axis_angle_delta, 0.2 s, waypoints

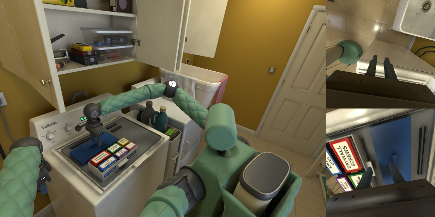R 620 371 111, 0 -1 -100, 96 28 -1, 48. L 415 657 148, 0 0 -100, 96 28 0, 20. Base. Camera -169 602 785, 64 -60 -48, -64 -76 10

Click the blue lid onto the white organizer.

right position: 5.5 -1.0 -1.8; rotation: 0.58 -0.52 0.62 0.7; gripper: 4.2
left position: 0.0 0.0 0.1; rotation: -0.87 -0.48 0.10 0.4
base: 0.0 0.0 0.0
